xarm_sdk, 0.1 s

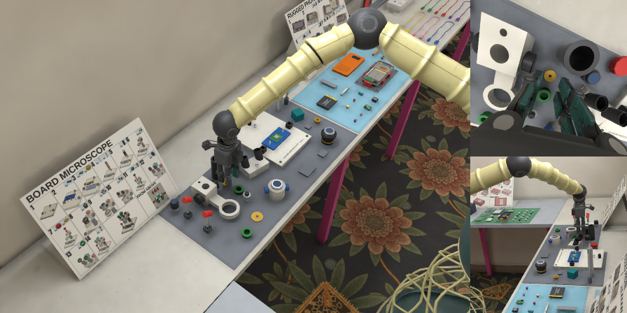R 892 -170 61, -1 0 -100, -38 -93 1, 32. Camera 677 794 1204, 13 -67 -73, -98 -20 0
arm.set_servo_cartesian([892.4, -170.1, 60.9, 179.6, 0.5, -22.1])
arm.set_gripper_position(242)

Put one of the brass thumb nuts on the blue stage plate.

arm.set_servo_cartesian([892.6, -170.2, 50.5, 179.8, 0.3, -22.0])
